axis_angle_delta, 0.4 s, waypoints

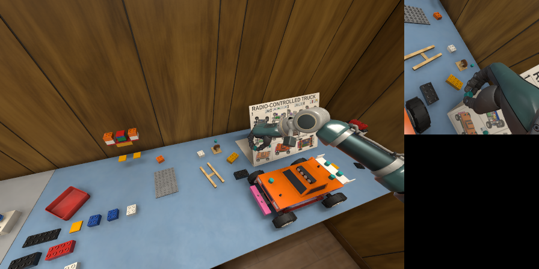R 560 -127 972, 5 3 -100, 48 88 4, 7, tips 16 35 125, 24 56 125, 6 58 125, -10 43 56, -22 42 51. Base. Camera 135 13 1397, 72 16 -67, 21 -98 0

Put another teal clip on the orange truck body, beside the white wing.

position: -1.5 -14.4 3.9; rotation: -0.23 -0.15 -0.96 1.7; gripper: 0.0; thumb: -0.1 1.2 -0.4; index: -0.1 -0.4 -0.1; middle: 0.0 -0.9 -0.4; ring: 0.0 0.0 0.0; little: 0.0 0.0 0.0
base: 0.0 0.0 0.0
